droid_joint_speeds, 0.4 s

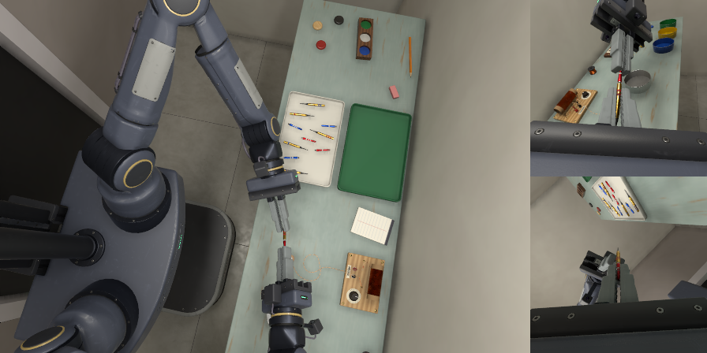R joints -25 53 -21 98 76 72 163, 437 87 188, -20 92 -34, -52 -39 -76, 4. L joints 61 38 40 125 59 38 9, 421 146 180, 42 -86 -30, -89 -31 -33, 6. Torso joints 539. Camera 395 73 982, -5 22 -98, 98 21 0

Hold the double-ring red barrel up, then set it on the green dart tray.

[0.00, -0.01, 0.00, 0.00, -0.01, -0.02, -0.07, 0.83, 0.00, 0.00, 0.00, 0.00, 0.00, 0.00, 0.00, 1.00, 0.000]
